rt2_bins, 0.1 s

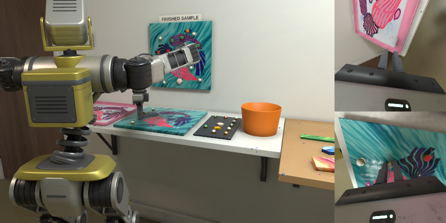R 431 -149 31, 0 0 -100, 100 1 0, 16. L 444 282 132, 54 -20 -82, -77 28 -57, 14. Base. Camera -869 -394 416, 96 8 -27, 8 -100 -2

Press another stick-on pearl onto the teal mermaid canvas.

0 128 127 128 128 128 128 185 128 128 128 128 128 128 222 128 128 128
